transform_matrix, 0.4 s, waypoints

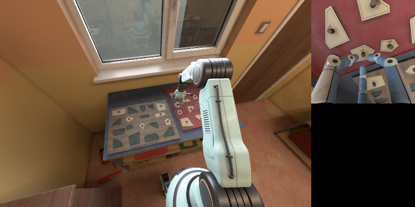R 563 -122 53, 1 0 -100, -58 81 0, 26, tips 0 -21 147, 18 10 146, -19 10 147. Base. Head -13 52. Camera 45 193 754, 61 -14 -78, -22 -98 0
matrix: -0.813 -0.583 0.006 0.563 -0.583 0.813 -0.001 -0.122 -0.004 -0.004 -1.000 0.053; gripper: 0.026; thumb: 0.000 -0.021 0.147; index: 0.018 0.010 0.146; middle: -0.019 0.010 0.147
base: 0.000 0.000 0.000
head: -0.222 0.900

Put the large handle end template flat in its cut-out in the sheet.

matrix: -0.813 -0.582 0.006 0.562 -0.582 0.813 -0.004 -0.123 -0.003 -0.006 -1.000 0.050; middle: -0.019 0.011 0.147
head: -0.222 0.898
